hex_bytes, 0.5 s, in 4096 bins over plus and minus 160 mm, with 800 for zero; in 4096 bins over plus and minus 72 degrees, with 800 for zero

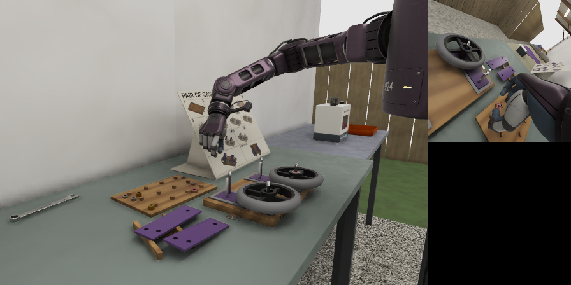R 11 206 792, 1 100 0, -31 0 -95, 18, tips 14 18 90, 14 61 92, 5 36 63, -8 34 55, -18 33 50. Base. Camera 307, 0 21 98, 100 -1 0

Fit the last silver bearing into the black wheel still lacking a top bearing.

6189B29DF80B7FE6E7C86800800800800800800800800800800800800800800800800800800
